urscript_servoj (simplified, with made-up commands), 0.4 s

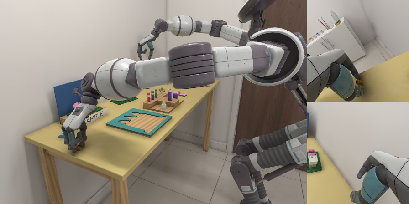R joints 143 39 -100 86 -92 58 -155, 907 -129 254, 0 0 -100, 91 42 0, 26, tips 22 26 153, 22 90 155, 9 54 93. L joints 140 72 -119 86 61 -89 115, 703 723 23, 0 0 -100, 13 -99 0, 11, tips 22 -36 153, 23 -79 155, 9 -54 93. Torso joints 281. Base. Camera 91 1189 461, 46 -82 -34, -87 -49 -1
right: servoj([2.5038, 0.6853, -1.7417, 1.4950, -1.5972, 1.0090, -2.7048])
right: rq_move(200)
right: set_thumb([0.022, 0.026, 0.153])
right: set_index([0.022, 0.090, 0.155])
right: set_middle([0.009, 0.054, 0.093])
left: servoj([2.4359, 1.2607, -2.0783, 1.4985, 1.0613, -1.5477, 2.0037])
left: rq_move(232)
left: set_thumb([0.022, -0.036, 0.153])
left: set_index([0.023, -0.079, 0.155])
left: set_middle([0.009, -0.054, 0.093])
set_torso([0.281])
set_base([0.000, 0.000, 0.0000])

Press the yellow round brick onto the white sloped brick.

right: set_index([0.022, 0.089, 0.155])
right: set_middle([0.009, 0.055, 0.092])
left: rq_move(255)
left: set_thumb([0.021, -0.043, 0.153])
left: set_index([0.024, -0.071, 0.155])
left: set_middle([0.008, -0.054, 0.093])
set_base([0.000, 0.000, 0.0002])
